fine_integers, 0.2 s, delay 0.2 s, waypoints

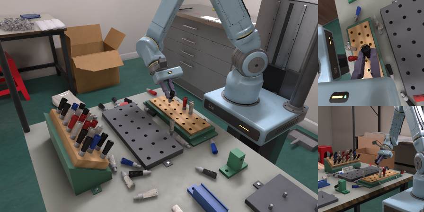R 441 -32 911, 5 75 -66, 99 -12 -7, 13. Base. Camera 879 525 1307, -49 -69 -53, -83 56 3
44074,-3170,91107,-18427,-15814,-7623,1327,0,0,0

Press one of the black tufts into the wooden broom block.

39603,-8014,90224,-15675,-15041,-9660,0,1,-50,-1
